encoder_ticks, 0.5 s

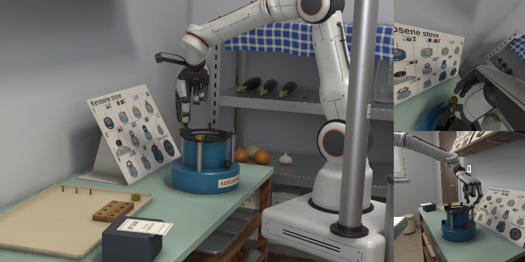R joints -7 9 103 -51 55 53, 662 -9 209, 0 0 -100, 77 -64 0, 32, tips 22 39 176, 34 92 178, 9 92 178, -14 57 92, -31 57 81. Torso joints 457. Base. Camera -789 1433 607, 68 -70 -21, -72 -70 2
1969,2152,3222,1464,2670,2652,32,22,39,176,34,92,178,9,92,178,-14,57,92,-31,57,81,457,0,0,2048

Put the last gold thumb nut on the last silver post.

1917,2114,3249,1497,2650,2601,31,22,40,176,34,92,178,9,92,178,-14,57,93,-30,57,83,457,0,0,2048
